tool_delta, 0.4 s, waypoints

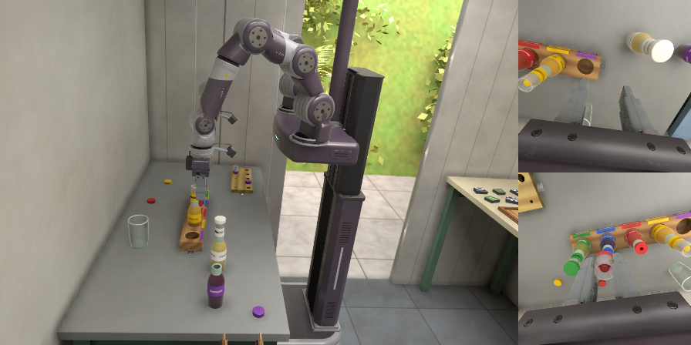R -151 488 1324, 1 100 2, 6 2 -100, 25. L -136 519 1037, 0 100 0, 6 0 -100, 46. Base. Camera 744, 3 39 92, 100 -8 0

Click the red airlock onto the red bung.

R468572529499500500475 L499500501500500500500 B500500500
